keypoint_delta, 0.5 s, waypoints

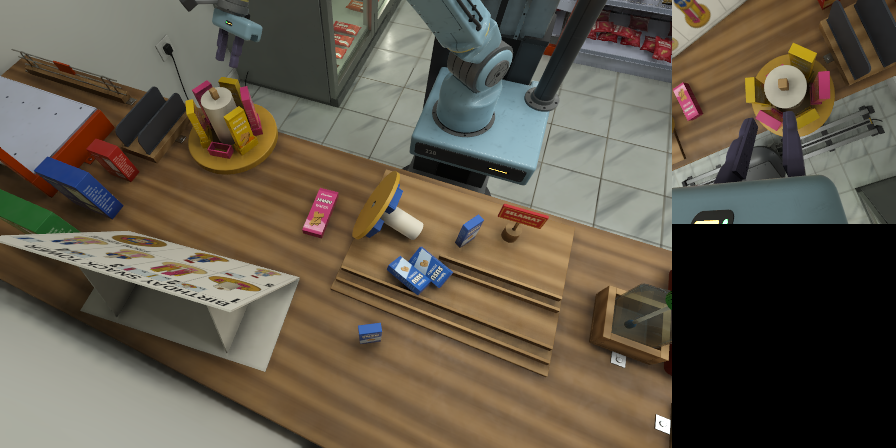R -285 539 722, -38 78 -50, -79 1 61, 31. Base. Camera 1604, -6 87 48, 100 7 0

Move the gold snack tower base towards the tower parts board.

R446502438534540561543540572 B500500500
